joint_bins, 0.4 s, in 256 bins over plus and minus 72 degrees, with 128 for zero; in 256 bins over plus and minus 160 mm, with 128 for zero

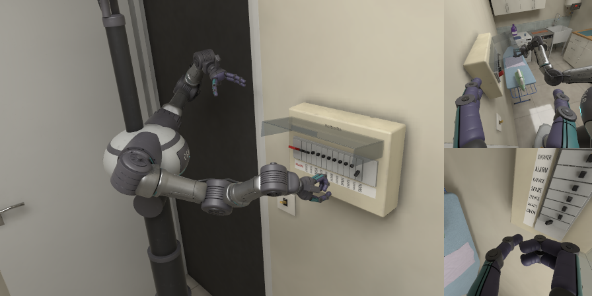R joints 57 -17 -143 90 7 94 108, 510 -173 1344, 77 43 -48, 23 51 83, 0, tips 0 0 96, 8 7 71, -8 7 71. L joints 151 79 81 126 -51 -56 84, 254 144 1543, 52 -75 -41, -85 -50 -17, 83, tips 0 50 96, 8 -49 97, -8 -49 97. Torso joints 641. Camera 377 -1007 1847, -13 91 -40, 99 10 -9

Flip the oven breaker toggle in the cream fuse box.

145 129 135 93 119 114 151 0 128 128 128 128 128 128 128 128 128 128 128 128 128 128 128 128 255 128 128 128 128 128 128 128 128 128 128
